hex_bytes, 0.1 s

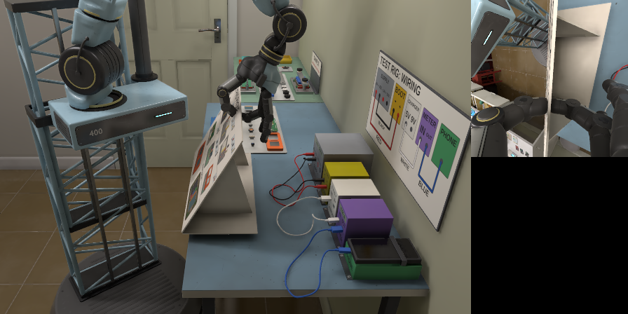R 0 428 989, -47 88 0, 88 47 1, 0, tips 0 -13 157, 30 94 176, 0 7 159, -30 94 176. Base. Camera 683, 0 49 87, 100 -1 0

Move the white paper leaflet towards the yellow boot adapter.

7BE85E7FA800800800FFF800800800800800800800800800800800800800800800
